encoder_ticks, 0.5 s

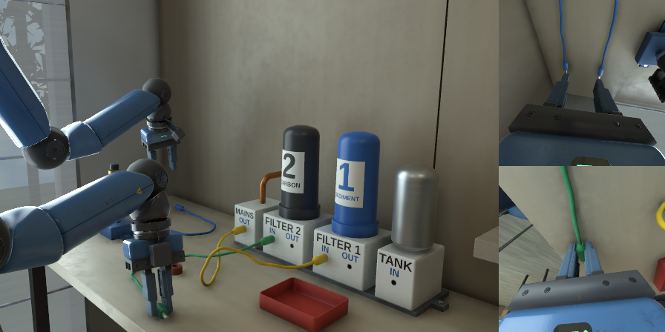R joints -29 -7 106 -11 -105 119, 353 -107 15, 0 -21 -98, 100 -2 0, 16. L joints 15 22 96 -13 -104 72, 566 395 158, 16 26 -95, -99 0 -16, 47. Torso joints 777. Base. Camera 83 -827 410, 52 83 -19, 85 -53 1
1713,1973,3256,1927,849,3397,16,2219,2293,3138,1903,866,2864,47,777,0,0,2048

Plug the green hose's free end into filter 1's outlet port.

1705,1917,3416,1928,884,3389,0,2219,2293,3138,1903,866,2864,47,777,0,0,2048
